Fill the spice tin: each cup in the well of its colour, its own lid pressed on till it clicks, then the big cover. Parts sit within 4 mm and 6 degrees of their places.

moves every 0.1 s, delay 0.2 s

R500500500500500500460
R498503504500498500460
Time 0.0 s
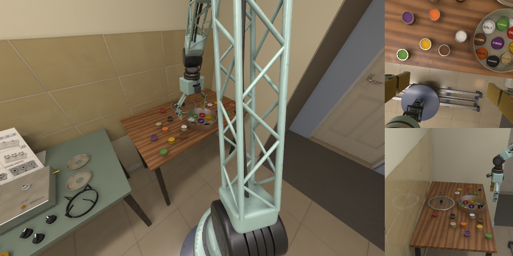C541 R498617429500600500578500563176e517452345

R494508511500494500460
R488514520500488500500
R483519527500484500460
R481523531500481500460
R480524533501481500460
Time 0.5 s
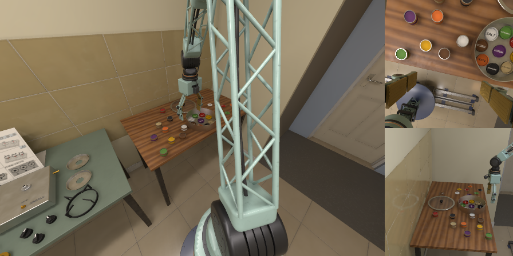C541 R495621435500600499569500572145e515455350

R480523534502480501460
R480523534502480501471
R481523533502481501500
R480524533502481501500
R480523533502480501500
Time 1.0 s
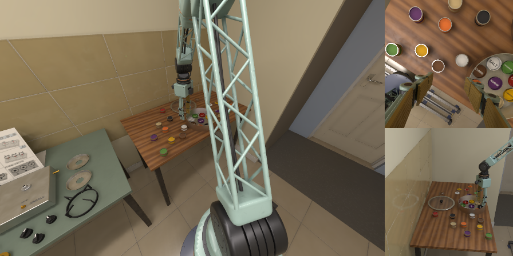C541 R484635454501600498536501593080e506471371

R480524533502481501500
R483520529502483501500
R487516522502487501500
R493509513502492501500
R497503506
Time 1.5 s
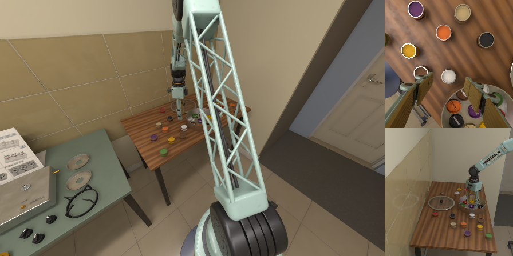C541 R474646469501600498505502600080e499484385

hold
hold
R501501499
R508505495
R515512491
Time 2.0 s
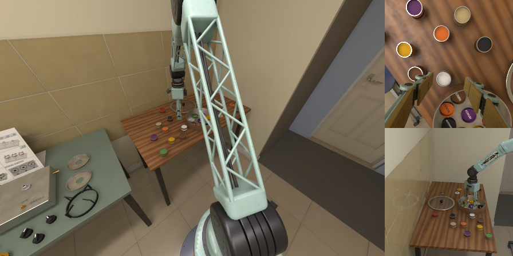C541 R474647471500600499502501600080e499485385

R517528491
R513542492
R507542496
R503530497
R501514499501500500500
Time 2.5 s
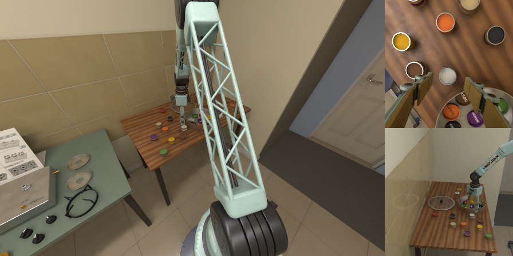C541 R480660467500600499503501600080e501488389

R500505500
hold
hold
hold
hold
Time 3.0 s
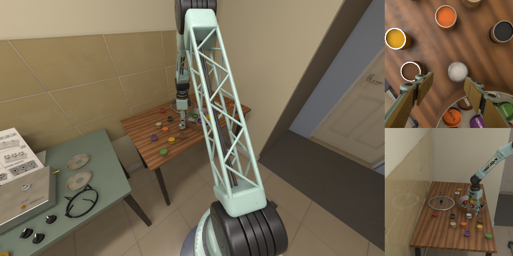C541 R480666467500600500503500600080e501492392

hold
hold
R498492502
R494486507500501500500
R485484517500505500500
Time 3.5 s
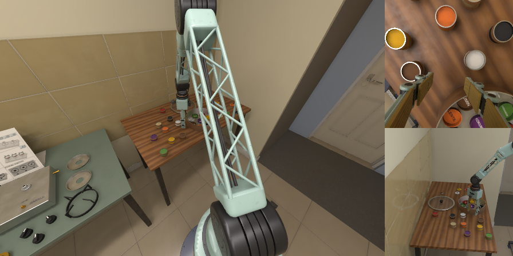C541 R480665467500600500503500600080e501491392

R476489529500509500500
R471499534499511500500
R472507533500512500500
R480515524501509500500
R489516512502506500500
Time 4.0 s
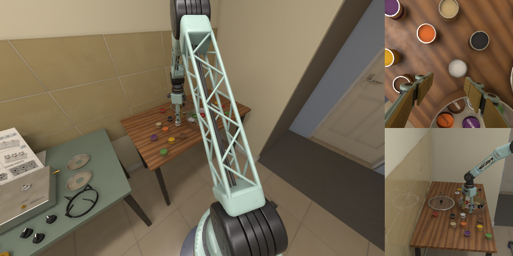C541 R469661480500600499518501598080e495499396

R496511504502503501500
hold
hold
hold
R500510500
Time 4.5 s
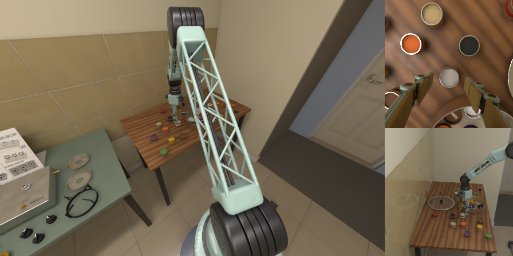C541 R466665484500600500523500597080e493503399

R500518501
R500523501
R500518500
R500509500
hold
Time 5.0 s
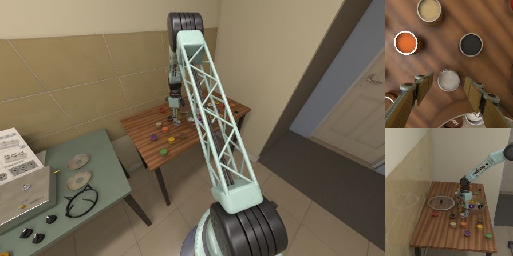C541 R466673484500600500523500597080e492508402

hold
R500500500500500500460
R500500500500500500460
R500500500500500500460
R500500500500500500464
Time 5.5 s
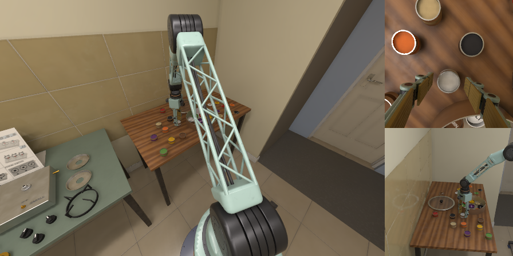C541 R466674484500600500523500597074e492508402

hold
hold
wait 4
R500493500
R501483500500501500500
R505469502500504500500
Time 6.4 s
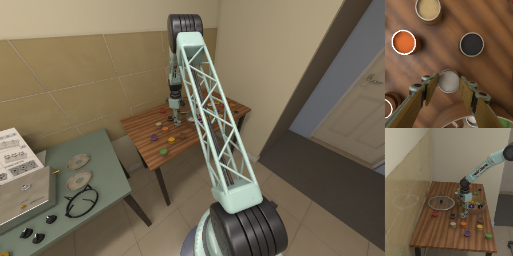C541 R466673484500600500523500597055e492507402

R510461506500507500500
R521463513499510500500
R531470520499511500500
R539483526499512500500
R543493527499512500500
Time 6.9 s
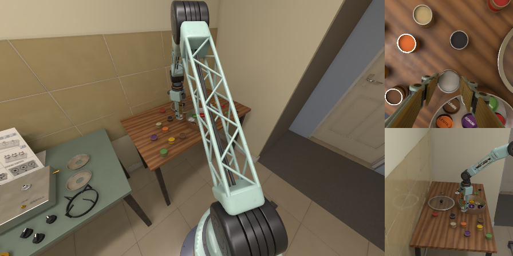C541 R474656489500600501536499593055e499499398

R542500527500511500500
R539501525501510499500
R530499519501508499500
R520500513501506499500
R510501506
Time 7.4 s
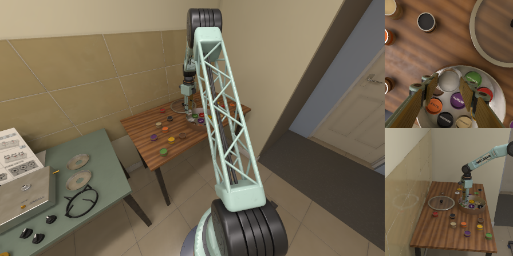C541 R493654501499600499552501585055e509504404

hold
hold
hold
R498507497
R497516494
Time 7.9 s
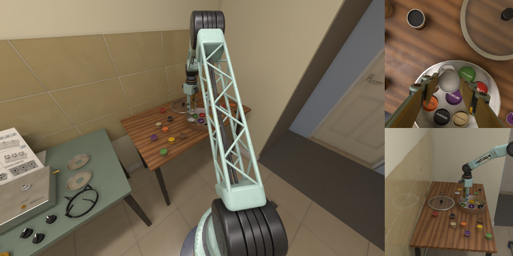C541 R496654503500600500555500583055e512505405

R498530495
R499536498
R500533500
R500522500501500500500
R500512500
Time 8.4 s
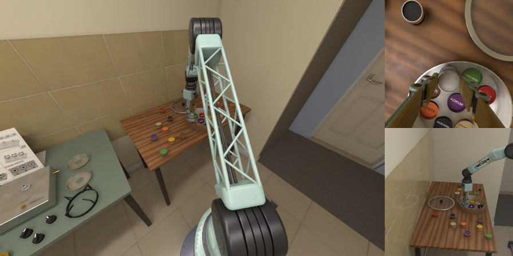C541 R496668501500600499555501583055e511512409

R500510500
R500507499
hold
hold
hold
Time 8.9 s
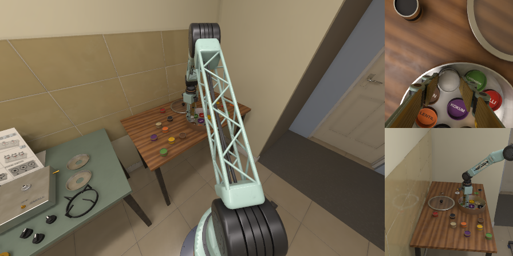C541 R496673501500600500555500583055e510514411

R500500500500500500510
R500500500500500500506
hold
hold
hold
hold
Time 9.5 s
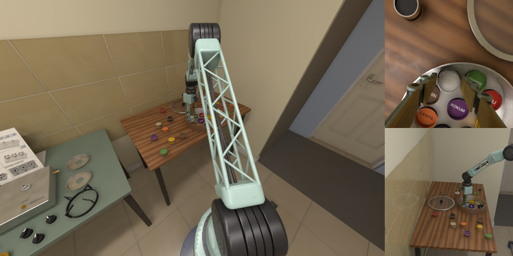C541 R496673501500600500555500583062e510514411

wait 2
R500492500
R500482500
R498469500
R494463498500500500519
R482466494
R468475489
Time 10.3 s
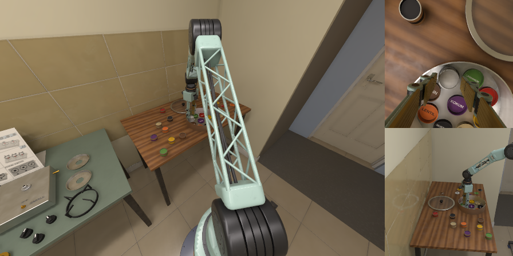C541 R495664501500600501555500583062e511507406

R456488486
R451495483
R448499483
R447499483499499500500
R447499483
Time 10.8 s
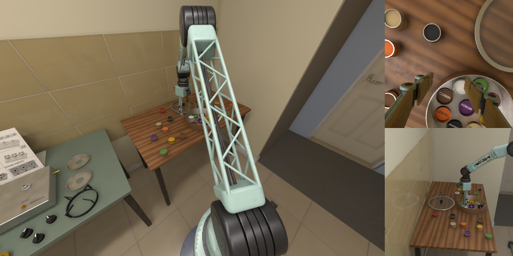C541 R475655494500600501555499583081e498502400

R447500483
R448501482
R448502482
R448505483
R449509483
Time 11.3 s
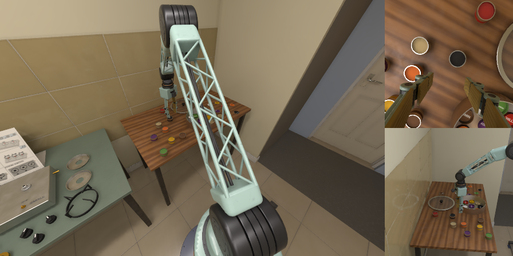C541 R448655485501600500555499584081e482503395

R454515484
R460520486
R474522492
R487518496
R497511499
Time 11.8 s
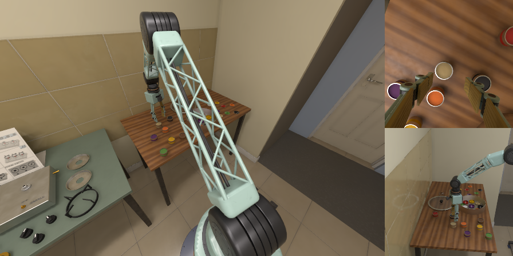C541 R424662477501600500555499584081e468509393

hold
hold
R500499500
R500502500
R500509500
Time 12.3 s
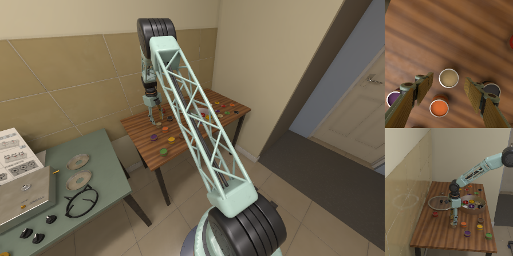C541 R422666476500600500555500584081e467510393

R501517500
R501520500
R501518500
R500510500
hold
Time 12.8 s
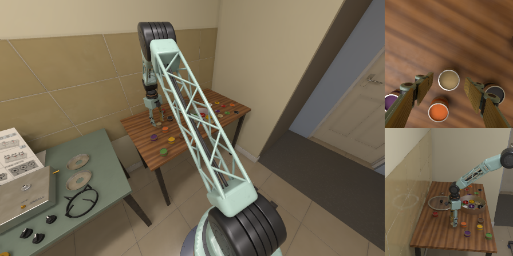C541 R422672476500600500555500584081e466514396

R500499500
R500500500500500500460
R500501500500500500460
R500500500500500500460
R500499500500500500469
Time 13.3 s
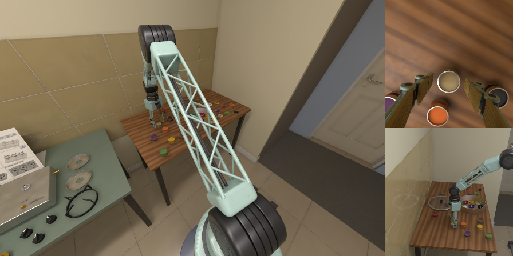C541 R422674476500600500555500584080e466515396

hold
hold
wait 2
R500492500
R501482499
R507468494
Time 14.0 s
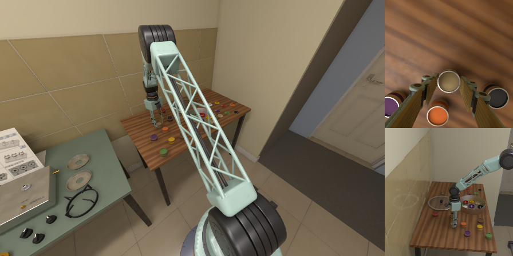C541 R422674476500600500555500584055e466514396

R514463487
R523464477
R531471470499499500500
R536481465
R539487463
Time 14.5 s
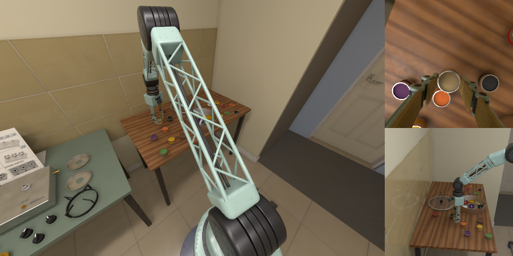C541 R428659471499600501555499584055e471501389

R539494462
R540497462
R540499462498499498500
R540500462
R539500463
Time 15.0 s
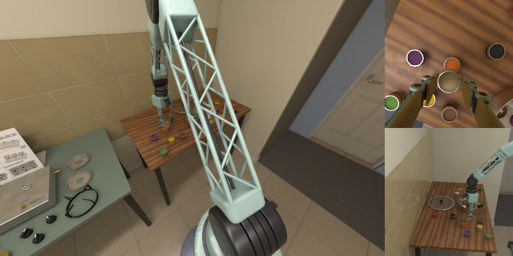C541 R450653450498600502554499584055e486480375

R535500467
R527500475
R518500482
R509500491
hold
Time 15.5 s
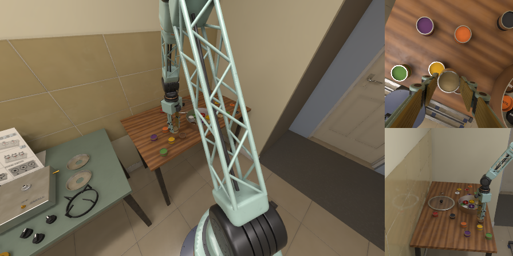C541 R466653435499600502553499585055e493472369

hold
hold
hold
hold
B500498500
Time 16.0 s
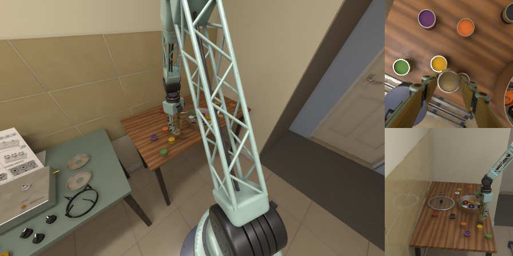C541 R469653432500600500553500585055e494472369

B500492500
B500482500
B500472500
R500500500499500501500 B500462500
R500500500 B500455501
B501448501
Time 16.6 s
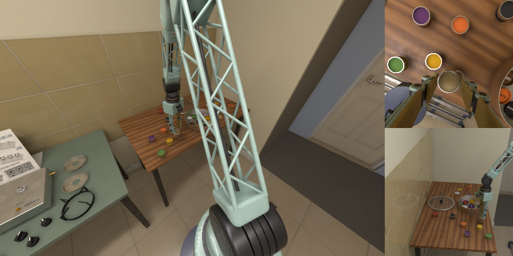C541 R469653432500600501553499585055e496472370

B501443500
B500438500
B500435501
B500433501
B500433501
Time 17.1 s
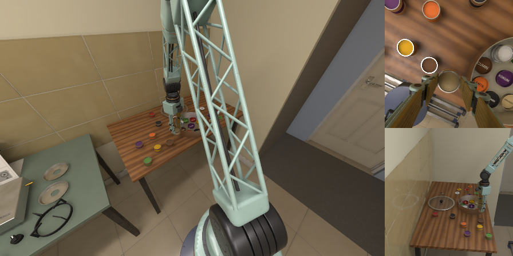C541 R469653432500600500553500585055e497472371

B500434500
B500437500
B500441501
B500447501
R500499500501500499500 B500453501
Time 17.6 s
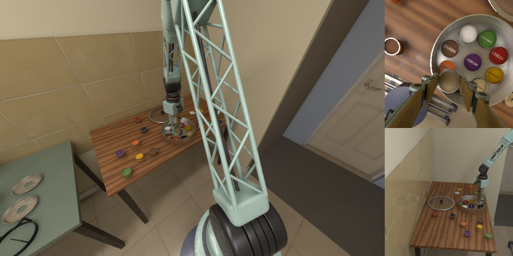C541 R469653432500600500553501585055e494472369

B500461500
B500469500
B500478500
B500488500
hold
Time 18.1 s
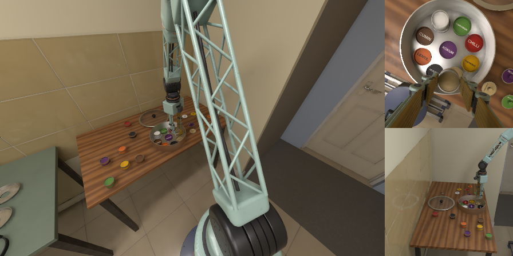C541 R469653432500600500553500585055e495472369

hold
hold
hold
hold
R504504502
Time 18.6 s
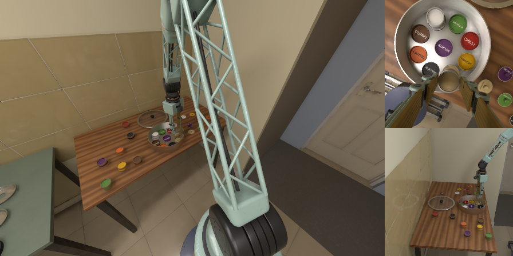C541 R469653432500600501553499585055e494472369

R506511503
R505522503
R502531501
R500533500
R500528500
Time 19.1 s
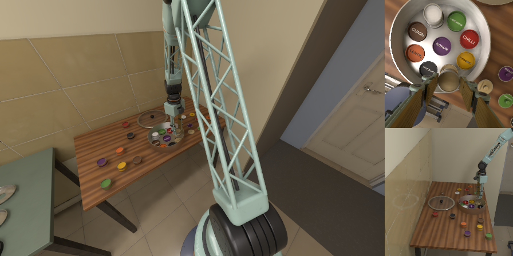C541 R470657433500600500553500585055e494475372

R500519499
R500513499
R500509500
R500508500
hold
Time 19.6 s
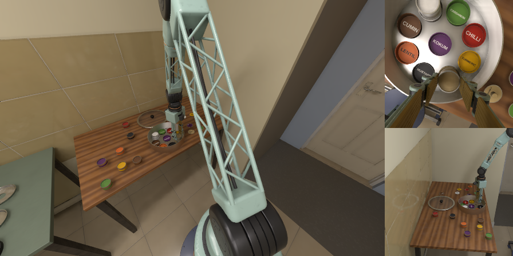C541 R470671433500600500553500585055e491483381

hold
hold
hold
R500501500499500500510
R500500500499500500506
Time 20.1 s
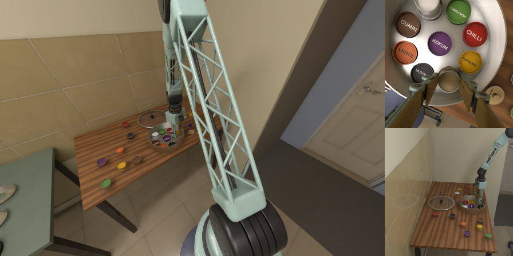C541 R470673433500600500553500585055e491484381

R500500500500500500500
hold
hold
hold
R500492500
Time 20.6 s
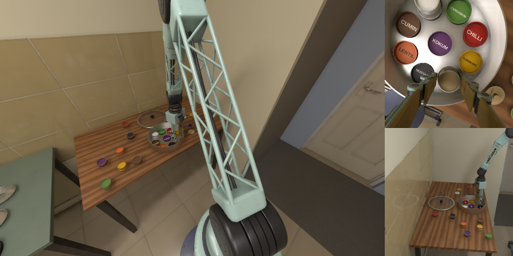C541 R470673433500600500553500585061e490484382

R498484501
R489477501500501500500
R476477502500503500519
R461482503499505500500
R451487504500506500500
